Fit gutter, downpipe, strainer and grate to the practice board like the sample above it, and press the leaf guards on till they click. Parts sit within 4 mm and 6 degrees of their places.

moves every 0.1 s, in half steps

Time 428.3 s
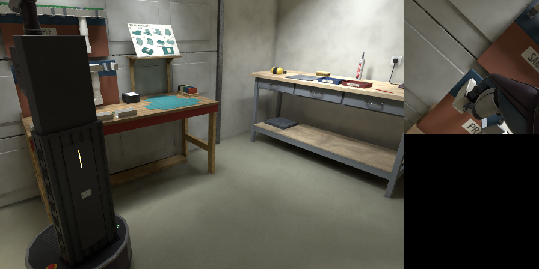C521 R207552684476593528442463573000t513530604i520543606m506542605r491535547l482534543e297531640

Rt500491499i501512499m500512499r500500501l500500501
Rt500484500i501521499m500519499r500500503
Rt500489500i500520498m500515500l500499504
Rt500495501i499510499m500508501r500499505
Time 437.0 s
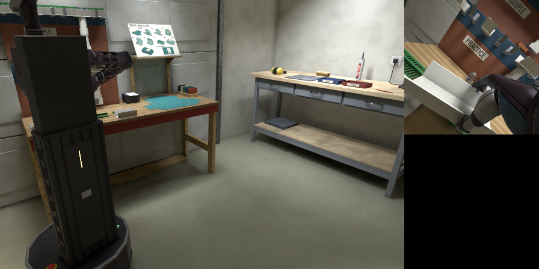C521 R306600678481597519435474571071t511501605i520586605m505582606r492534548l482534544e388531646

R412438467500488503500
R410438468500490503500e455502527
R413440468500490503500
R412438467500488503500
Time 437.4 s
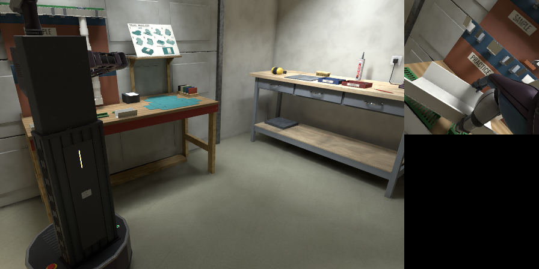C521 R287587671478596517430472566071t511501605i520586605m505582606r492534548l482534544e378532651

R414440467499488501500
R412438467499490501500t503530500r500501499l500501499
R413440468500490503500
R413440468500490503500
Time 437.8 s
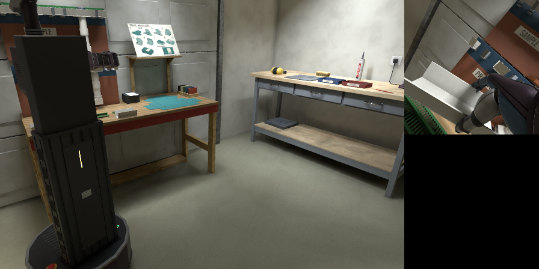C521 R269575664476596514425472560071t511500605i520585605m505582606r492535547l482535543e364531656

R423444469500490503500e430482513
R438456474499492501500t503530500r499501500e444478509
R461470484e462486504
R484486491500498503500
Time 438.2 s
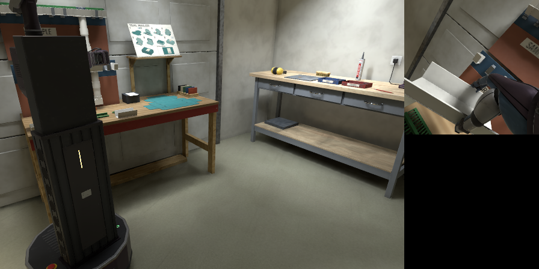C521 R256566659475596512422472557071t512500605i520585606m505582606r491535547l482535543e351528658

hold
hold
R501498499500500500500
hold
hold
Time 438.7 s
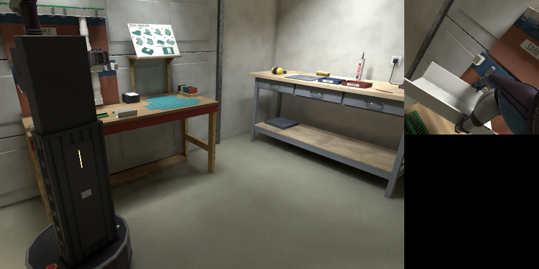C521 R256565659474596512422471556071t512500605i520585606m505582606r491536547l482535543e351528658

B502501497
B507505486
B514511472
B522516458
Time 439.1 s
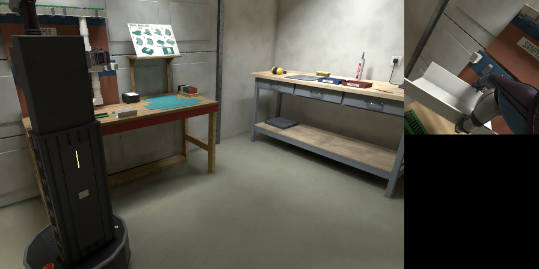C521 R258565662474596514425471559071t512500605i520585606m505582606r491536547l482535543e352528657

B528520446
B533524436
B536526431
B538526428
